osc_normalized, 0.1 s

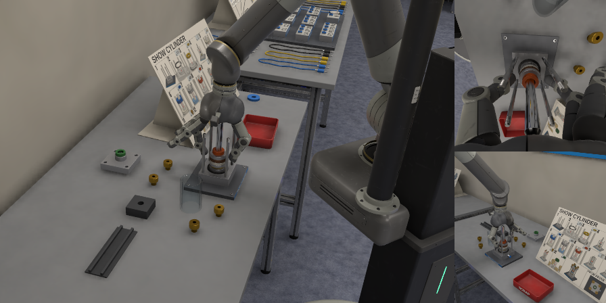R 390 276 92, 3 2 -100, 72 70 3, 58, tips 0 -42 176, 30 122 159, 0 39 178, -30 124 158. Base. Camera -653 909 824, 72 -46 -51, -51 -86 6

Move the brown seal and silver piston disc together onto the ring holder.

[0.001, -0.001, -0.005, 0.000, 0.000, 0.000, 0.37, 0.000, 0.000, 0.000, 0.000, 0.000, 0.000, 0.000, 0.000, 0.000, 0.000, 0.000, 0.000, 0.000, 0.000, 0.000]
